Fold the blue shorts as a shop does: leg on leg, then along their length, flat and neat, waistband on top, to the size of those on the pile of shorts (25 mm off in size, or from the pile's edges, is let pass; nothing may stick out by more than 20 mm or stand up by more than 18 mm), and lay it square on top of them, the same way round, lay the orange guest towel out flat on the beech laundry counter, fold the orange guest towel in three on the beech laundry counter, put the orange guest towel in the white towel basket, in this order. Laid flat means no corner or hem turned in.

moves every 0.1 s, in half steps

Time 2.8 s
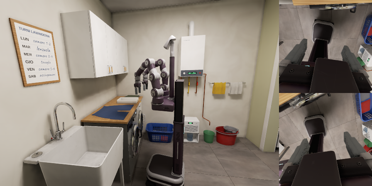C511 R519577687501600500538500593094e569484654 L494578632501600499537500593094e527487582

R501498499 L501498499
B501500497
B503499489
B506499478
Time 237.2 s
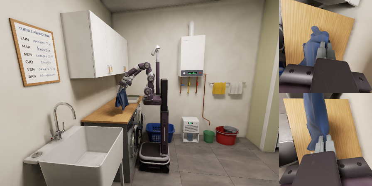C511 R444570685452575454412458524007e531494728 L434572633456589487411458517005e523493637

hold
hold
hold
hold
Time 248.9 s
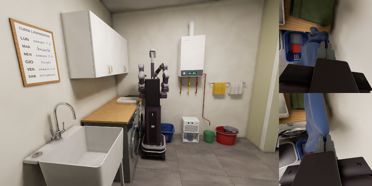C511 R553564848456573552525455585007e600494758 L502565860484586548518455587005e508494766

hold
hold
hold
hold
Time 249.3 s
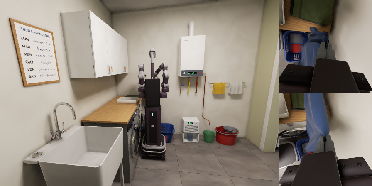C511 R553564848456573552525455585007e600494758 L502565860484586548518455587005e508494766

hold
hold
hold
hold
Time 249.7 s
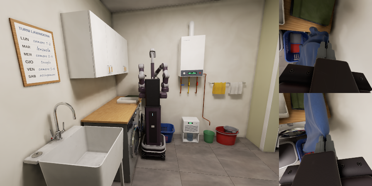C511 R553564848456573552525455585007e600494758 L502565860484586548518455587005e508494766

hold
hold
hold
hold
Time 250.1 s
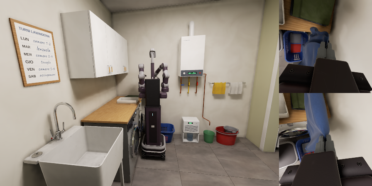C511 R553564848456573552525455585007e600494758 L502565860484586548518455587005e508494766

hold
hold
hold
hold
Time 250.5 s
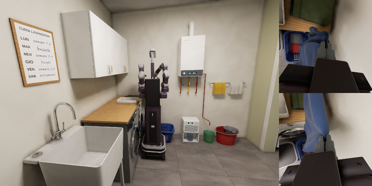C511 R553564848456573552525455585007e600494758 L502565860484586548518455587005e508494766

hold
hold
hold
hold
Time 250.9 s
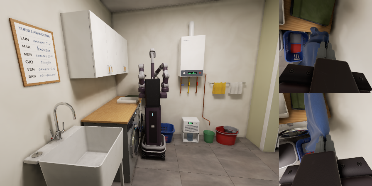C511 R553564848456573552525455585007e600494758 L502565860484586548518455587005e508494766

hold
hold
hold
hold
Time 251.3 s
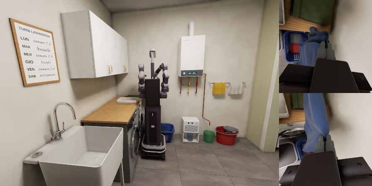C511 R553564848456573552525455585007e600494758 L502565860484586548518455587005e508494766

hold
hold
hold
hold
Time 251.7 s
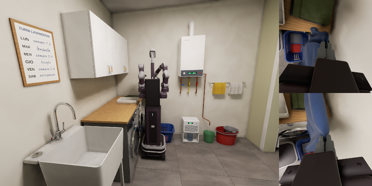C511 R553564848456573552525455585007e600494758 L502565860484586548518455587005e508494766

hold
hold
hold
hold
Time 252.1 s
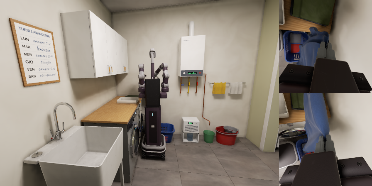C511 R553564848456573552525455585007e600494758 L502565860484586548518455587005e508494766

hold
R488498495499500501500e500510497 L488498495e500514492
R474496493e497506503 L473498492501498501500e502512486
R461498489496500502500 L461496489504498501500e502502486
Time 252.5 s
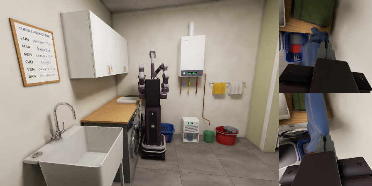C511 R550563848456573551525455586007e600495758 L499564859483586549517454587005e508495765

R456496490e495494509 L456496490503498503500e505490488
R451498489497498503500 L453500487503498503500e506494490
R450498487497498503500e495502506 L448498486503498503500e508496491
R447496485e495506506 L444496485503498503500e509496492
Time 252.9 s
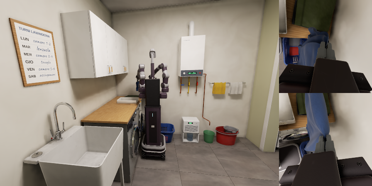C511 R540564846455574549525458587007e598494761 L489564857482584551517452586005e510494763

R444496485496500502500e495508503 L442498483503498503500e508496497
R441496485 L441498485504498504500
R438498485496498502500 L440498484
R438498485497498503500 L438498482503496503500
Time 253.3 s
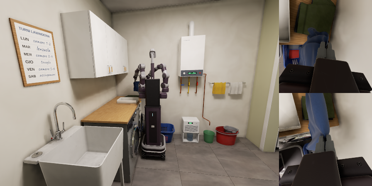C511 R527563843454576547525460588007e595496764 L476564853481583553516450585005e512494762

R438498485497498503500 L438498482503496503500
R441496485497500503500e473496519 L440498484e503502505
R442496483497500503500 L442498483502498504500
R442498483496498504500 L442498481504496504500
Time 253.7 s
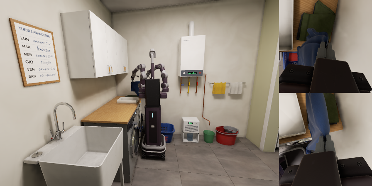C511 R514563840454576545525462589007e589495768 L463564850479582554516448584005e512494765

R441498482496496504500 L441498476504494504500
R441498479495496503500 L439498475504494504500
R439500478496496502500 L436500472504494504500
R438502479496496502500 L436502472504494504500
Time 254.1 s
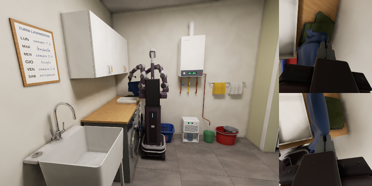C511 R502564836452577542523465591007e582497771 L450565845476579556513445583005e512494768

R438502479495496503500 L436502472503494505500
R441502482495498503500 L439502475503494505500
R445502483495498503500 L444504479504494504500
R451502489495496503500 L451504486504494504500
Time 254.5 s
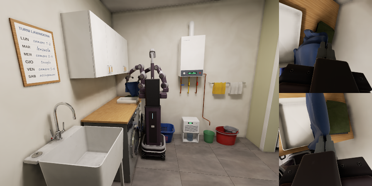C511 R489565833451578538522469593007e574500774 L437566841472577557511443582005e508494772

R457504494 L457504491503496503500
R460506499497498503500 L462504498503496503500
R465508503497498503500 L463506502500498503500
R468510503497498503500 L466510505
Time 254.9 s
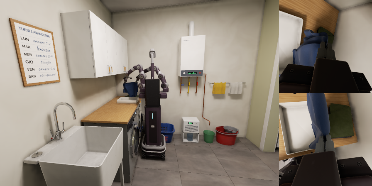C511 R480567833449579535521471594007e568504777 L429567841470576557511443582005e502495775

R469512502497500503500 L469514505
R470516503 L472518502
R473518503496500502500 L475518501500498503500
R477522501 L477520501
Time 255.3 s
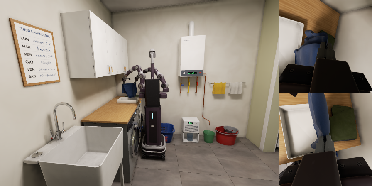C511 R474571834449579533521474594007e562508779 L422572842469576557511443582005e496497778

R482522502 L479522503
R486522501497500503500 L486522501
R492522500 L492520500499500501500
R499522501499502501500 L496522502496500502500
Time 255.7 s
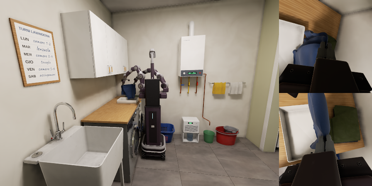C511 R470576834448579532521475595007e558511781 L419577842468577556511444582005e491498780

R502524504 L499522507494502500500
R502526507 L502526513493504499500
R501526511500502500500 L502526515493504499500
R504528514500504500500 L504528520494504497500
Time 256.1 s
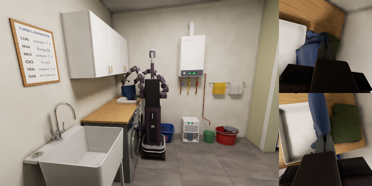C511 R470582837449580533522475594007e556513783 L419583845471580553512449585005e487500783

R505528515 L504528522494504497500
R507528517 L506528524493504499500
R505526518501502501500 L507526522493504499500
R505528521501504501500 L507526525493506499500
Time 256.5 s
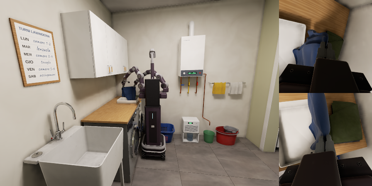C511 R471588841450579534524475594007e555516785 L420589850473583549514453587005e483502788

R505528521503504500500 L507528525493506499500
R506528524506502500500 L507528528493504499500
R509530526507502498500 L509528532493502499500
R509526526507504498500 L508526534493504499500
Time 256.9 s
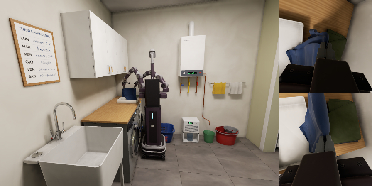C511 R472595846451579538525472592007e553520788 L421596857476586545516458589005e479505794

R509524526506504500500 L507524531494504497500
R507520522506502500500 L507518525494504497500
R505514515506502500500 L507516517493504499500
R505508507 L503508508
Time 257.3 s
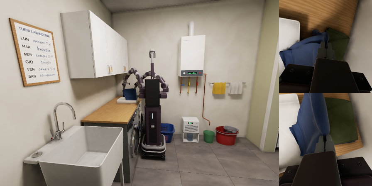C511 R472599851452578541527468591007e551523791 L421601862479589541518463591005e476508800

L503500503
hold
hold
hold
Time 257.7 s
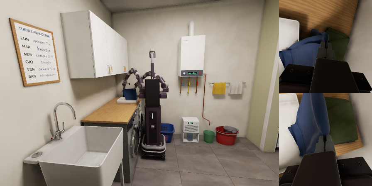C511 R473600851452578541527468591007e551523791 L422601862478589541518462591005e476508800

hold
L503496497
R504496498
hold
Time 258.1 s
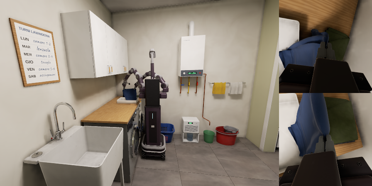C511 R473600851452578541527468591007e551523791 L422600862478589541518462591005e476508800

hold
hold
hold
hold
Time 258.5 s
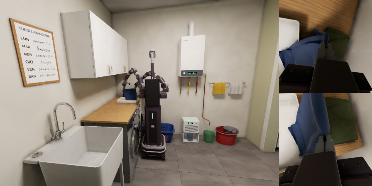C511 R473600851452578541527468591007e551523791 L422601862478589541518462591005e476508800

R505502507504502498500 L505502507501502499500
R505508515507502498500 L508508518
R507514522506502500500 L509514526501502499500
R507516528506502500500 L507514531
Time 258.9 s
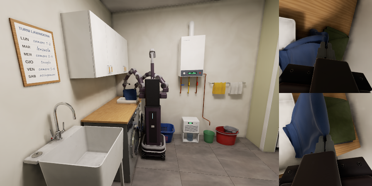C511 R473602855453577544527465589007e551525792 L423603866480589541519462591005e475510803

R509518532507502498500 L509518535501502499500
R510520533507502498500 L509518538503504500500
R510520533506502500500 L511520539504504498500
R509522535506504500500 L511520539
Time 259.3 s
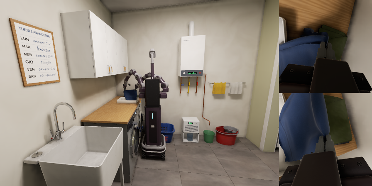C511 R475607862455575548528461588007e550529796 L424608875482589543520461590005e473514808

R509520538507504498500 L511520539501502499500
R511522536507502498500 L511522539501502499500
R509522535507502498500 L509522538503502500500
R509520535507502498500 L509520538504502498500
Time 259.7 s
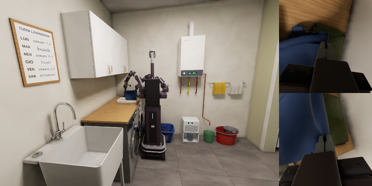C511 R476612870457574552528457586007e548535800 L426613883483588544521460589005e471519814

R509520535508500500500 L509520535
R511522536507500501500 L511522536
R511524536509500502500 L512524538
R511526539510500501500 L511524539
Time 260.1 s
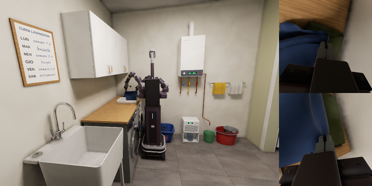C511 R478618878457571555528452583007e548542804 L428619891484588544521459589005e470525820

R511526539510498501500 L511526539
R511524542509498502500 L511526539
R511526539508498500500 L511526539
R511524536508500500500 L511524536
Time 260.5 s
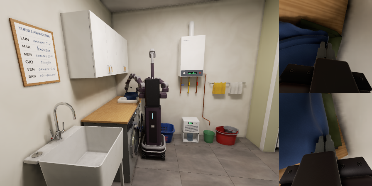C511 R480624887456568558527448581007e548550808 L429625900484588544521459589005e470532827

R510522533510500501500 L509522532
R510520531509498502500 L509518529
R507516525510498501500 L508514524
R505510521510500501500 L508512518
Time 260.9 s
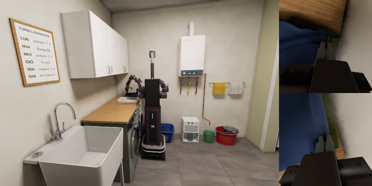C511 R481629893455565562526443578007e549558811 L431630906484588544521459589005e470538831

R505506510 L505506510
hold
hold
hold
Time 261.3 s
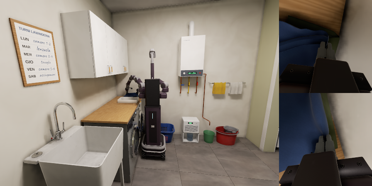C511 R481629894455564563526442577007e550561812 L431630907484588544521459589005e470540832

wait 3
R503496497
hold
hold
R504502504504498501500 L504502504
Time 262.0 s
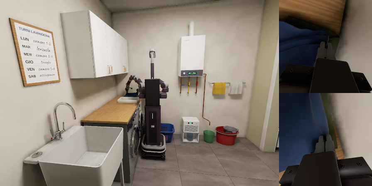C511 R481629894455563563526442577007e550560812 L431630907484588544521459589005e470540832

R505508512 L505508512
R510514519504498501500 L507512519
R508514524507498501500 L506514524501502501500
R509516526507498501500 L509518526
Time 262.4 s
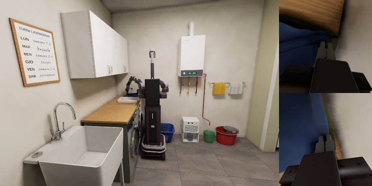C511 R483633899453561564525439575007e550565814 L432634912484588544521459589005e471544835

R509516526507498501500 L510518528
R510518528506498503500 L510518528
R510518528506498503500 L509518526503500500500
R509516526507498501500 L507516525
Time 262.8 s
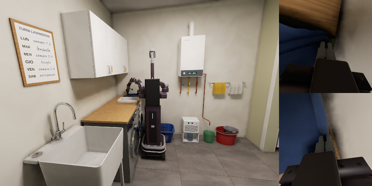C511 R484637905452558566525437574007e551571817 L433638918484588545521459589005e471552838

R508514524507498501500 L507516522
R508512521507498501500e509556505 L507514519e502530504
R505510518506498503500 L508516515
R505504512e507538501 L503512511
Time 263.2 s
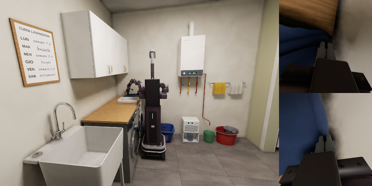C511 R485639909450554568525434571007e552579819 L434640922484588546521458588006e472558840

R503508505500498500500e507532498
hold
hold
hold
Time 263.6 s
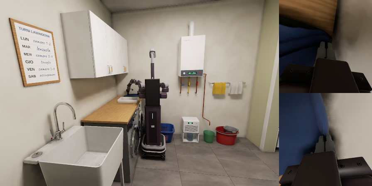C511 R485639909450554567524434571007e553582819 L434640922484588546521458588005e472558841

R503502503499500499505 L501508501500500500510
R504500504499500499508 L503506503500500500509
R504500504 L503504505
R506498503500500500507 L504500504500500500506
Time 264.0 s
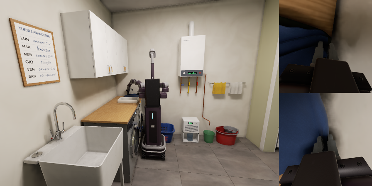C511 R485638910450555567524434571021e553583819 L435640923484588546521458588015e472559841

R504496501 L504498504
R504496498 L503494503
R507492495 L503492497
R512488489 L504484493
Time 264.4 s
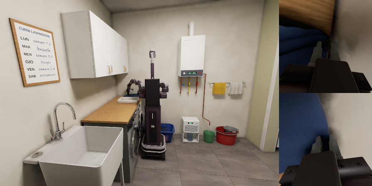C511 R486637911450555567524434571021e553581819 L435639924484588545521458588021e472559841

R516484482 L506476487
R520478475 L508470483
R520478472 L507468480
R517478472499502499503 L507466480500502500505
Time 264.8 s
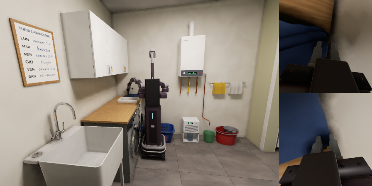C511 R489634906450555567524434571021e553566820 L436633921484587546521458588025e473551839

R513480474493508499500 L507468480499512504500
R510478474490512499505 L509472478495524509505
R506478473487514499500 L509472475494528510500
R507480471484516499503 L510472474495528509504
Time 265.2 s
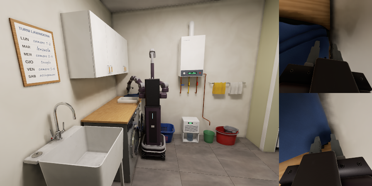C511 R490630901456560567530439573031e552557817 L437628917487588546538462584035e473544837

R505478467484516499500 L511472472495528509500
R505478464486516498503 L511470470494530510505
R506476463484518497500 L512468468494530510500
R505476461483518498503 L514468467494530510505
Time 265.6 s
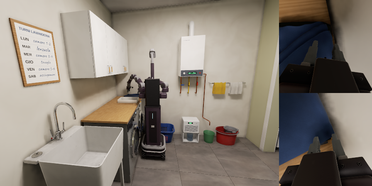C511 R491625895465567565539447575037e550550813 L439622911490589545558468575045e474536833

R503476460484516499500 L514468467494530510500
R505476461484516499503 L514470464494530510504
R505474464484518499500 L514472464494530510500
R507476466484518499503 L512472465492530509505
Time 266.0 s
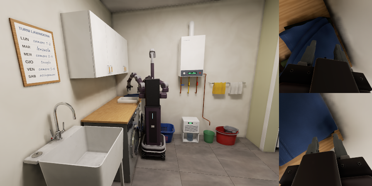C511 R492620888473574561548455575043e549543809 L442616904493590543575476562054e475528828

R511474467486522504500 L512474465491532508500
R514472469485526508503 L512476465489532506504
R519472469485530511500 L512474462489532506500
R522470469485532514503 L513474461489532506504
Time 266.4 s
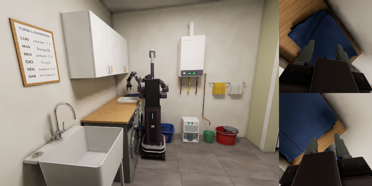C511 R494616883479579558562464570046e550537806 L444612898497592539587483546058e476523824

R525470469485532514500 L515476460489532506500
R528468469485532511500 L513476458486532506505
R531468469485532511500 L513478458486532506500
R532470470487532512505 L512478460488532505504
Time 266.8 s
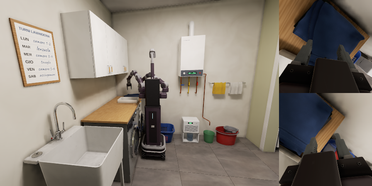C511 R500609876485583553581479555054e552529802 L447607889502595530597491523071e478518820

R532470473487534512500 L512478460488534505500
R531472474485534511503 L513478461486532506504
R528474474484532512500 L512480465488532508500
R527476476485532514503 L511482470489532506504
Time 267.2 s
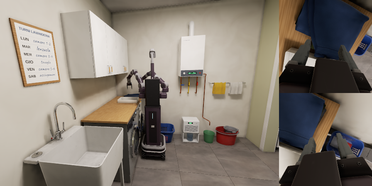C511 R506604871490588547593491537060e556523800 L449603882503598521600497500079e479515817

R524478482487532512500 L508484473488532505500
R519480485485532511500 L509486475486532506500
R512488489491522508500 L506492484490524505500
R507494495496510504500
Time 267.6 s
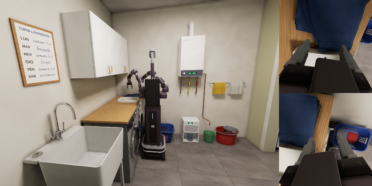C511 R509601868492591542598500519060e558520799 L450601878503599514598499480079e480514816

hold
hold
L502500486499500501492
L503502473496502502484
